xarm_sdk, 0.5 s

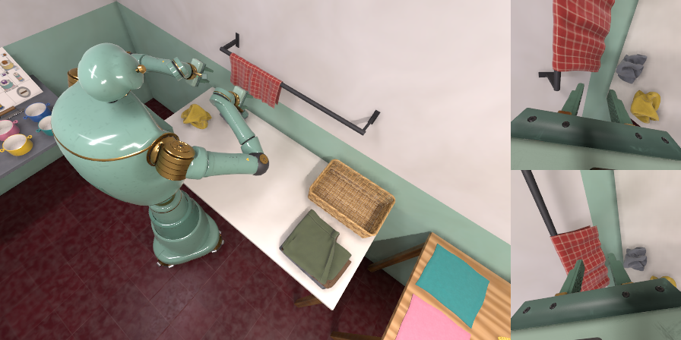R 510 -125 455, 79 0 -62, -62 0 -79, 44. L 508 127 460, 78 1 -62, -62 0 -78, 43. Base. Camera -162 -668 1288, 43 29 -86, 64 -77 6
right.set_servo_cartesian([509.5, -125.2, 454.9, -128.1, -0.3, -90.1])
right.set_gripper_position(338)
left.set_servo_cartesian([508.2, 127.3, 459.5, -128.3, 0.5, -89.7])
left.set_gripper_position(335)
base.move(0.0, 0.0, 0.0)

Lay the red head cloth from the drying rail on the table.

right.set_servo_cartesian([534.0, -127.4, 480.3, -125.8, -0.2, -90.0])
left.set_servo_cartesian([530.9, 131.0, 480.0, -126.6, 0.2, -89.7])
base.move(0.1, 0.0, 0.0)
